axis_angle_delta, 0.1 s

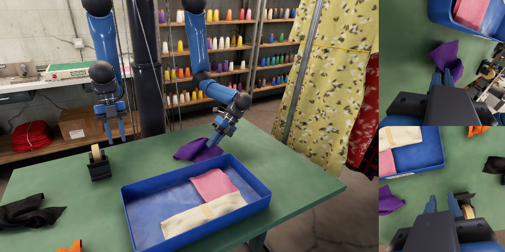R 472 -264 166, 37 0 -93, 0 -100 0, 30. L 484 99 43, 0 -63 -78, 0 -78 63, 10. Base. Camera 1117 -287 548, -79 36 -49, 42 91 -1

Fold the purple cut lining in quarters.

right position: 0.0 0.0 0.0
left position: 0.0 0.9 -0.8; rotation: -0.99 0.16 0.00 0.5; gripper: 0.7
base: 0.0 0.0 0.0
